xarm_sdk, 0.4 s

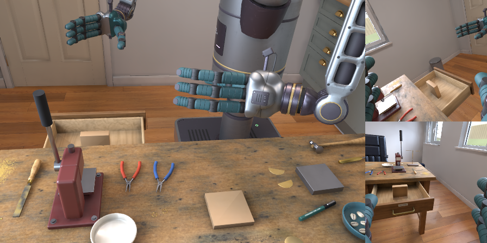R 719 -7 899, 34 94 -7, 94 -34 9, 202, tips 0 -119 232, 37 116 235, 0 116 235, -37 116 235. L 373 582 997, 86 -51 -8, -50 -80 -34, 202, tips 0 120 232, 37 -117 234, 0 -117 234, -37 -117 234. Camera 558 1355 1425, -15 -80 -58, -99 14 6
right.set_servo_cartesian([719.1, -6.8, 899.1, 129.2, -83.4, 120.9])
right.set_gripper_position(850)
right.move_thumb(0.0, -119.0, 232.1)
right.move_index(36.8, 116.3, 234.7)
right.move_middle(0.0, 116.3, 234.7)
right.move_ring(-36.8, 116.3, 234.7)
left.set_servo_cartesian([373.1, 581.6, 996.7, -102.8, -69.9, -108.7])
left.set_gripper_position(850)
left.move_thumb(0.0, 119.6, 231.8)
left.move_index(36.8, -116.9, 234.5)
left.move_middle(0.0, -116.9, 234.5)
left.move_ring(-36.8, -116.9, 234.5)

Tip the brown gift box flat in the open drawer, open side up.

right.set_servo_cartesian([719.2, -7.3, 859.3, 127.9, -83.4, 122.1])
left.set_servo_cartesian([373.2, 581.7, 997.8, -101.8, -69.8, -109.8])
